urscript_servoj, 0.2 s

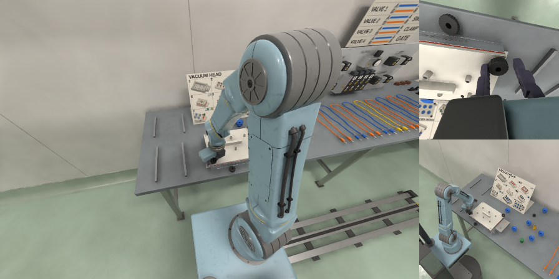R joints -15 13 -4 139 -7 33 159, 369 63 79, 0 0 -100, -37 93 0, 39. Torso joints 500. Base. Camera 17 168 625, 65 -14 -75, -21 -98 0
servoj([-0.2618, 0.2267, -0.0683, 2.4224, -0.1155, 0.5721, 2.7820])
rq_move(118)
set_torso([0.500])
set_base([0.000, 0.000, 0.0000])

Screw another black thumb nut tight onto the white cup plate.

servoj([-0.2641, 0.2259, -0.0659, 2.4240, -0.1166, 0.5712, 2.7793])
set_base([0.000, 0.000, 0.0001])
